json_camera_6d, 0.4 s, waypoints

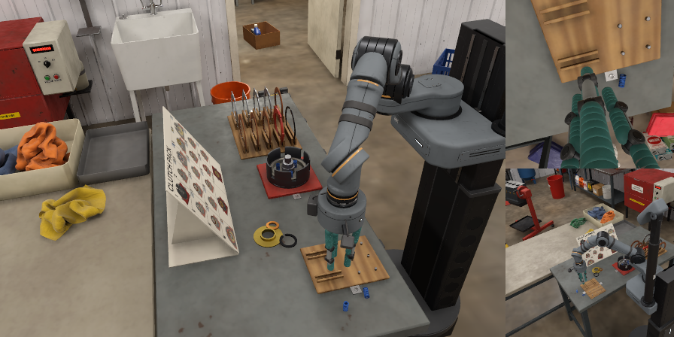R 202 216 987, 8 78 62, 75 -45 48, 32. Base. Camera 1753, -6 -80 -60
{"arm": {"position": [0.202, 0.216, 0.987], "rotation": [-0.658, -0.425, 0.622, 0.749, -0.453, 0.483], "gripper": 0.032}, "base": [0.000, 0.000, 0.000]}

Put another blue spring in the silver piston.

{"arm": {"position": [0.217, 0.284, 0.949], "rotation": [-0.658, -0.422, 0.624, 0.749, -0.444, 0.491], "gripper": 0.032}, "base": [0.000, 0.000, 0.000]}
